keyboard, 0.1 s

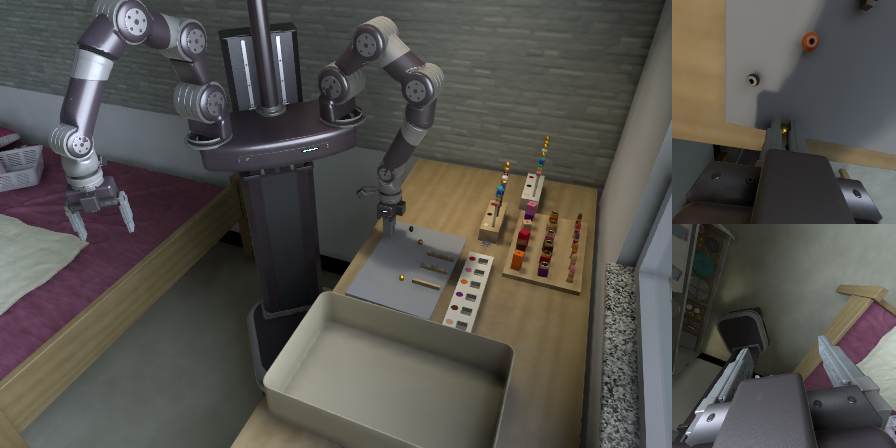R -556 651 900, 0 100 0, -97 0 -26, 94. L 125 929 1221, 0 100 0, -42 0 -91, 12. Base. Camera 951, -3 59 81, 100 4 0

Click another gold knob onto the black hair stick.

L> r1 x12
